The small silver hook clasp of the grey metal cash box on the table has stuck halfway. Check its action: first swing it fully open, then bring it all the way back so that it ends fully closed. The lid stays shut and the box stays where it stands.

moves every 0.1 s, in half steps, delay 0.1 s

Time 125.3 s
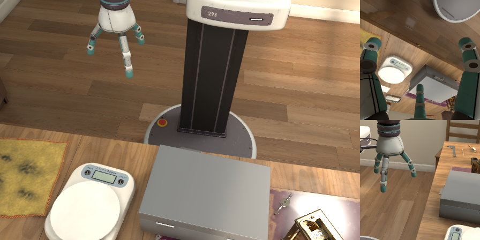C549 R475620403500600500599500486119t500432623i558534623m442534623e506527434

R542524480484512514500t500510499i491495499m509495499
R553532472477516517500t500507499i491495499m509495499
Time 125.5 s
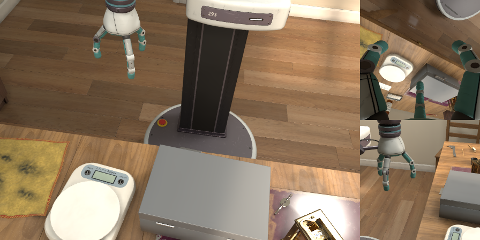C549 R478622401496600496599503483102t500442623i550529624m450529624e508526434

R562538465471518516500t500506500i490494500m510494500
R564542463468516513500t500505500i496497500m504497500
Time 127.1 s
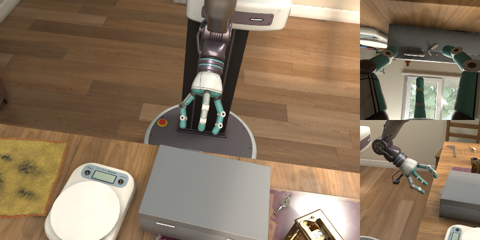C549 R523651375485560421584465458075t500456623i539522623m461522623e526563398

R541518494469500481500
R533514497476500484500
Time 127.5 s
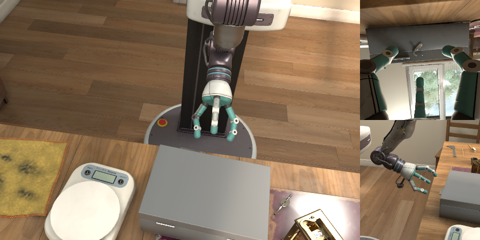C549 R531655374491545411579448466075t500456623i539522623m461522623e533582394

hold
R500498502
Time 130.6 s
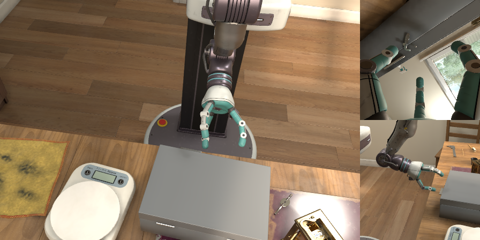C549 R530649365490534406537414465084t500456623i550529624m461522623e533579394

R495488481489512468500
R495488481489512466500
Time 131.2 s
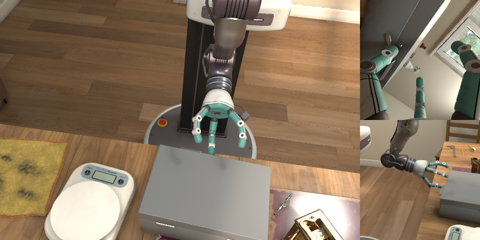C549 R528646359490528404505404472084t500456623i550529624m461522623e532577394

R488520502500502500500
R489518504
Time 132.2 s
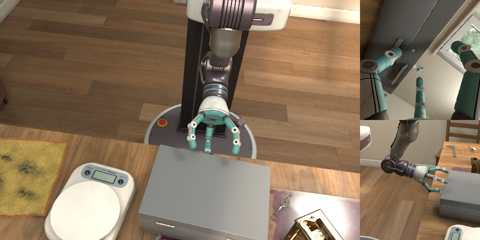C549 R526651360488528405503404472081t500461623i550529624m461522623e531583394

R499526506
R495522491
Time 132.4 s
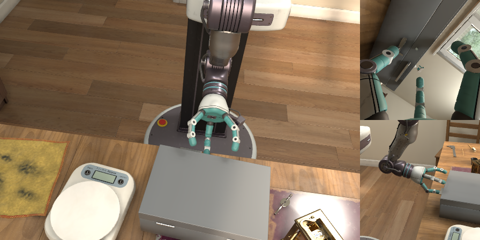C549 R526653362488528405503404472084t500456623i550529624m461522623e531586394

R493510481
R495500483500500500500
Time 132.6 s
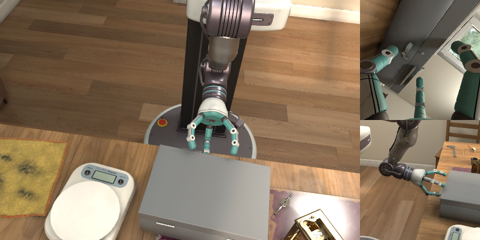C549 R526655361487528405503404472084t500456623i550529624m461522623e531587394

R496496489
hold
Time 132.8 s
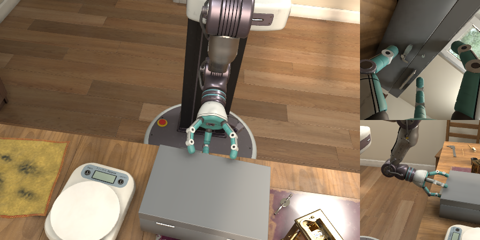C549 R526655359487527405503404472084t500456623i550529624m461522623e531586394

hold
hold
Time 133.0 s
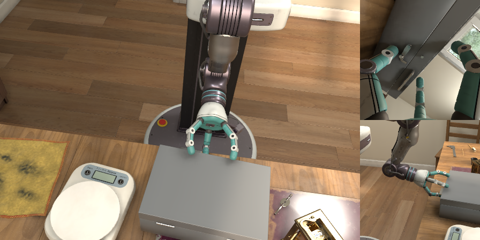C549 R526655358487528405503404472084t500456623i550529624m461522623e531586394

R498492502500500498500
R498486502499502496500
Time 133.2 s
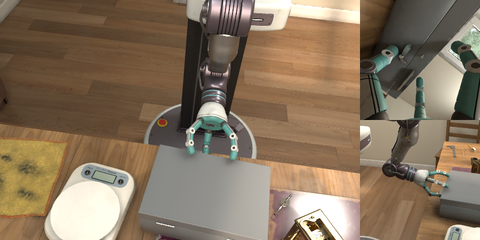C549 R526655358487528405503404472084t500456623i550529624m461522623e531586394

R496482501499502494500
R496482501499502492500
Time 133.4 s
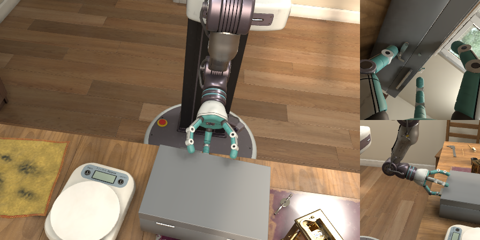C549 R525653358487528405501404472086t500454623i550529624m461522623e531584394

R496482501499502492500
R496486501499502492500
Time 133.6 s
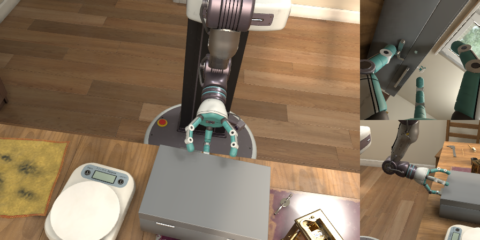C549 R525652358487528405498404472086t500453623i550529624m461522623e530582394

R490492500508506487500
R486500500517508482500
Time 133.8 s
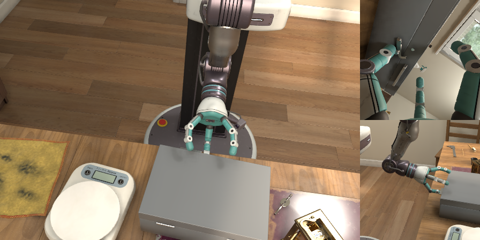C549 R525651358486530406494405470086t500452623i550529624m461522623e530580394

R484504496523510479500
R487506494524510477500
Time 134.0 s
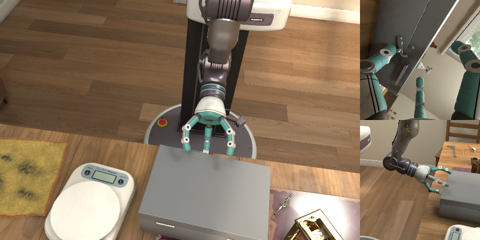C549 R523651358486536408488407465086t500454623i550529624m461522623e529578395

R487506492524512477500
R489504490525512480500
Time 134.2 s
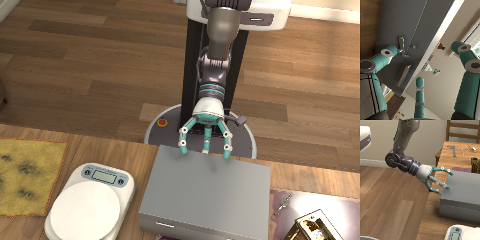C549 R522652357486545412480411458085t500455623i550529624m461522623e529573395

R492502489525508486500
R495502491522504491500
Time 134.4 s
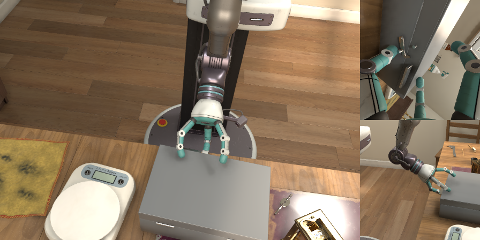C549 R521653356486553416472417452085t500455623i550529624m461522623e528568396

R499500494518504491500
R501498496514508486500
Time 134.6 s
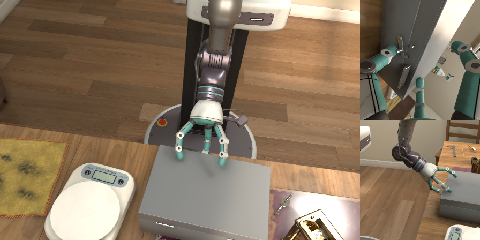C549 R521653355486559420470421447086t500454623i550529624m461523623e528564397

R501498494513512482500
R501498494515512480500t500502500
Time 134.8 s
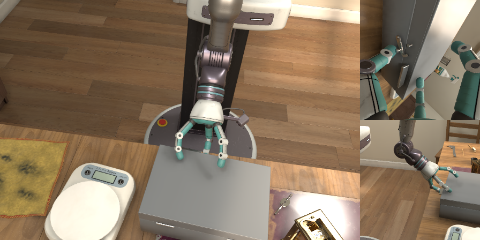C549 R521652355487563423465425444086t500454623i550529624m461522623e529561398

R503498492517514480500
R503498492519514481500t500503500
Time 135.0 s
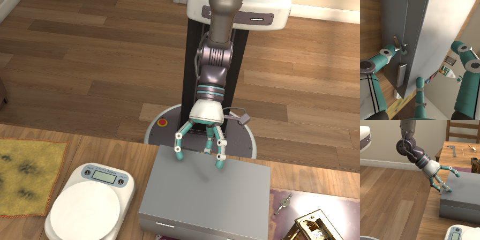C549 R521651354487569429457431442086t500453623i550529624m462522622e529556400

R507500495511512481500t500504500
R508504499502510486500
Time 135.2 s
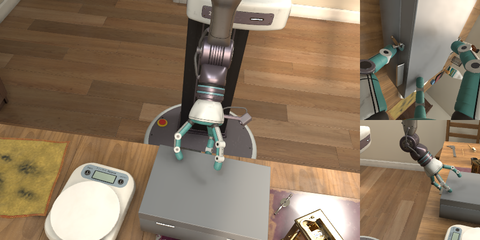C549 R521650354488573432451437440084t500455623i550529624m463522622e529553401

hold
hold
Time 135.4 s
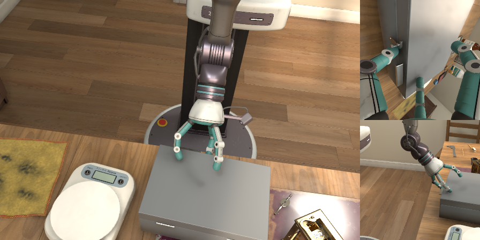C549 R521650354488572432449437442083t500457623i550529624m462522622e529553401

R510506504493504495500
R511506506485506494500
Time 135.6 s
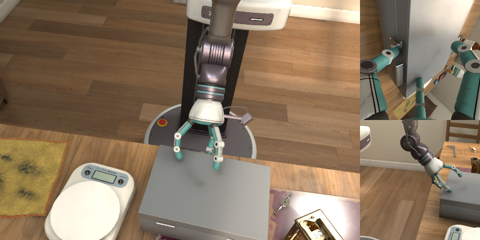C549 R521650354488571431448436443083t500458623i550529624m462522623e529554401

R513506506481506493500
R513508506485504494500
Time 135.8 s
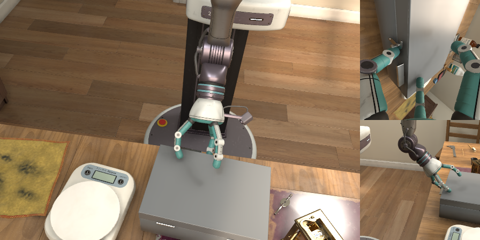C549 R521650355488567427447433448083t500458623i550529624m461522623e529556400

R508508501496500499500t500498500
R502510498507494505500t500497500
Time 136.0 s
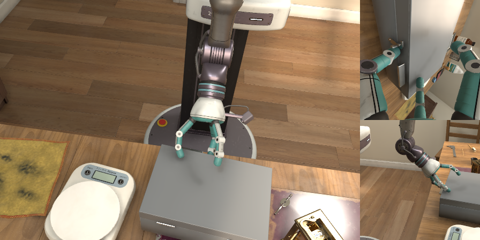C549 R522650355488564424446432451082t500459623i550529624m461522623e529557400

R501510496513490508500m501500500
R499510496513490510500t500499500m500500501
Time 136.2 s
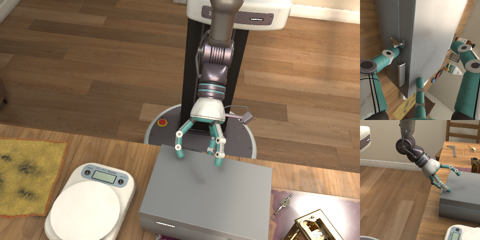C549 R521651355488567427451432445084t500456623i550529624m461522622e529556400

R500504502507490509500
R503496509501492508500t500501500
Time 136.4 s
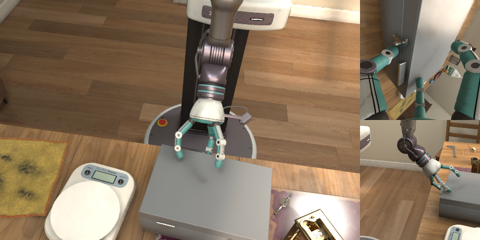C549 R521651355487569429455432442083t500456623i550529624m462522622e529556400

R508492515502486512500
R509490522505482517500
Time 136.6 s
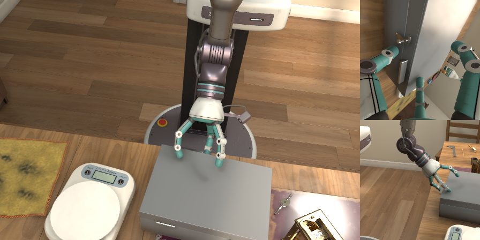C549 R521651356488569428459431441084t500457623i550529624m461522623e529555400

R508492526507478521500
R506492525507478521500
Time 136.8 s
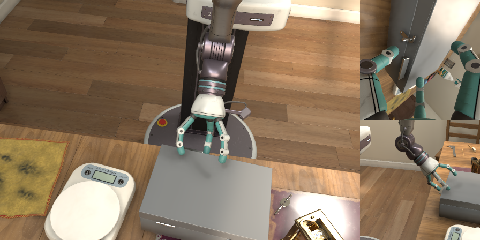C549 R522650358488570429468430436084t500457623i550529624m461522623e529554401

R505492523507478521500
R505494523507478519500
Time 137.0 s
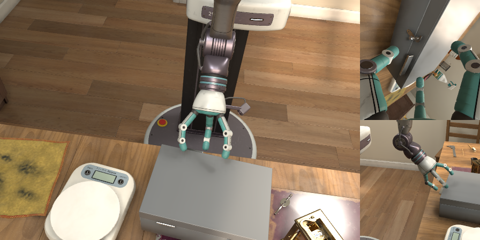C549 R523649361489571430481429432084t500457623i550529624m461522623e530552401

R505494523507478519500
R505494523507478519500
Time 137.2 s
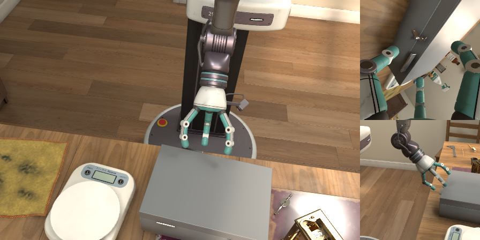C549 R523649363489571431489430430084t500457623i550529624m461522623e530552402

R505494523507478519500
R505496523507480519500
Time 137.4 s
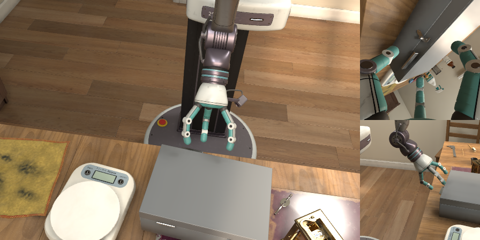C549 R524648365489572432499431427084t500457623i550529624m461522623e530551402

R502496514504486513500
hold
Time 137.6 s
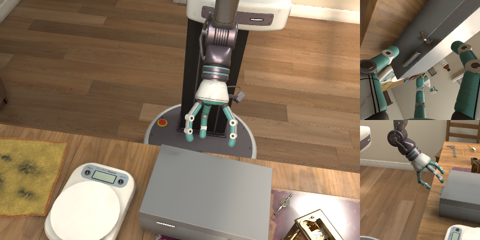C549 R525648367489573433509433426084t500457623i550529624m461522623e530550403

hold
R498500502
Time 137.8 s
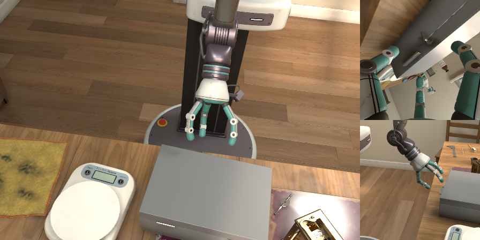C549 R525648367489573433510433426084t500457623i550529624m461522623e530549403

hold
R499490506t500481500i504502500m485509500
R502474512t500476500i509505500m480512500
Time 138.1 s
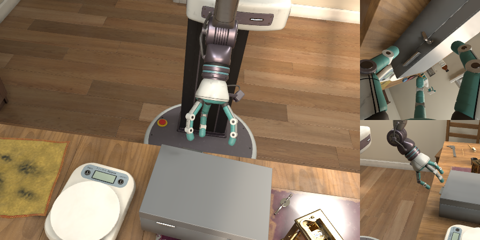C549 R525647367489573433510433426089t500453624i551529624m458524624e530549403

R503456519m482510499
R505446523
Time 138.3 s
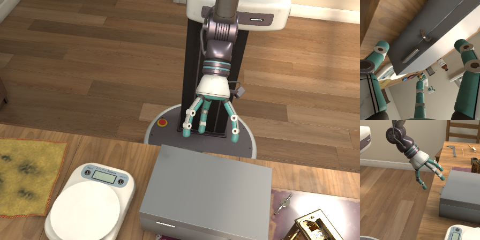C549 R525644369490573433510433426113t500438624i556533624m446531624e530547404

R505444523500500500500t500495499
R503448521t500498500
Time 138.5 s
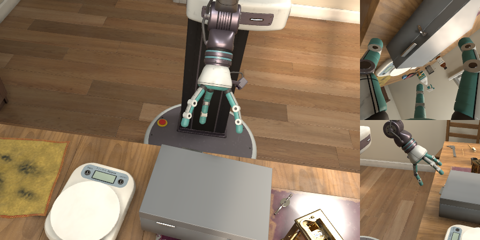C549 R526639371490573433510433426119t500433623i559534623m441534623e531542407

R501462516
R499482508500500500500
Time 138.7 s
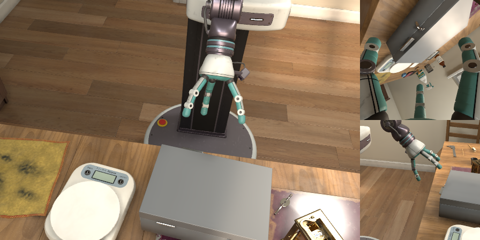C549 R526634373490573433510433426119t500431623i559534624m441534623e532537411

hold
hold
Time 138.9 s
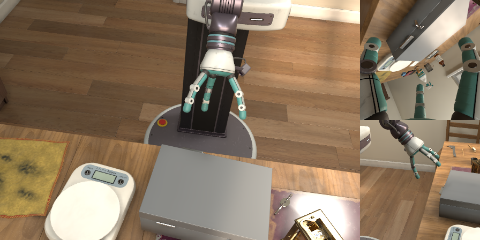C549 R526633373490573432510433426119t500431623i559534624m441534623e532534413

R498500502
hold
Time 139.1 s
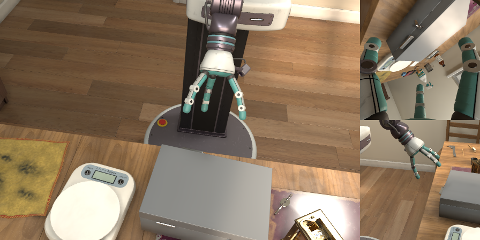C549 R526633373490573433510433426119t500431623i559534624m441534623e532534413

hold
hold
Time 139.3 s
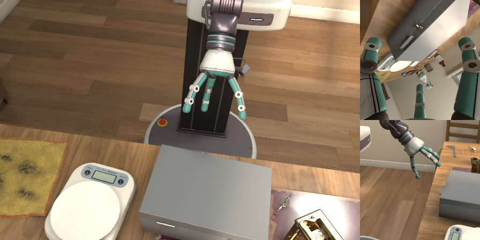C549 R526633373490573433510433426119t500431623i559534624m441534623e532534413

hold
hold
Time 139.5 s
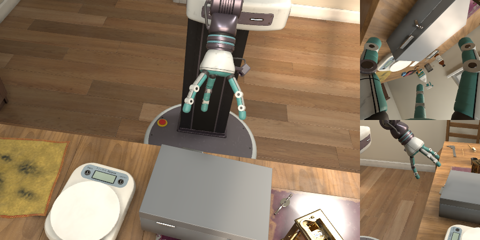C549 R526633373490573433510433426119t500431623i559534624m441534623e532534413

hold
hold
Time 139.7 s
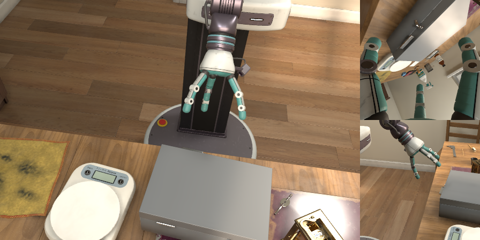C549 R526633373490573433510433426119t500431623i559534624m441534623e532534413

done
